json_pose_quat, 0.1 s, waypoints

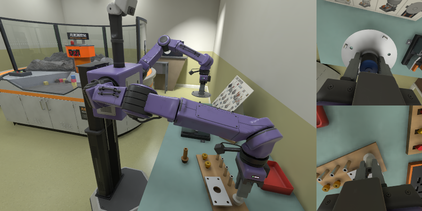R 648 -389 77, 0 0 -100, 1 -100 0, 16. L 521 282 180, 0 0 -100, 0 -100 0, 43. Base. Camera 466 -782 507, -22 89 -40, 97 24 2
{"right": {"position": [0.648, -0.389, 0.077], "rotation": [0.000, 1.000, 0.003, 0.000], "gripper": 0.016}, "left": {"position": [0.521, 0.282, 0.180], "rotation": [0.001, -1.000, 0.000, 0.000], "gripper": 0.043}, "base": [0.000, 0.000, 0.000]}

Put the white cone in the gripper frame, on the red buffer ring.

{"right": {"position": [0.644, -0.376, 0.125], "rotation": [-0.001, 1.000, 0.003, 0.001], "gripper": 0.000}, "left": {"position": [0.520, 0.281, 0.181], "rotation": [0.000, -1.000, 0.000, 0.000], "gripper": 0.033}, "base": [0.000, 0.000, -0.001]}
